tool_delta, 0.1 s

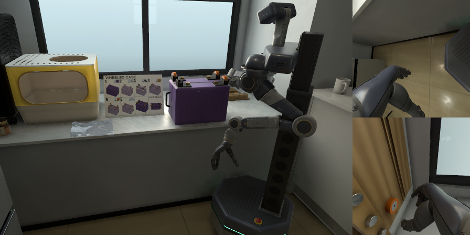R 548 627 2087, 65 71 28, -40 0 92, 44, tips 15 6 124, 15 87 126, 6 44 74, -10 40 66, -21 39 59. L 284 743 1050, 25 86 -44, 80 -44 -41, 96, tips 15 12 123, 21 -106 124, 4 -106 125, -13 -107 122, -28 -104 102. Base. Camera 1392, 1 41 91, 100 -3 0

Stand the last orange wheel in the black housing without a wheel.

R503500504500500500501t500500500i500500500m500500500r500500500l500500500 L500500500500500500500 B500500500
